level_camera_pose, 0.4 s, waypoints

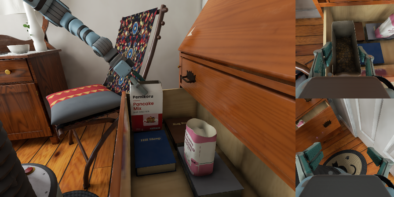R -514 220 -45, 86 50 -7, -28 37 -89, 120. L -30 206 638, 64 77 1, 4 -2 -100, 72. Camera 431, -2 37 93, 100 6 0
R372555239586550493472537411120 L493552409564577501504498400072

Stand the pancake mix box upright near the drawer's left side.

R371555239 L492561410564577501503499400086
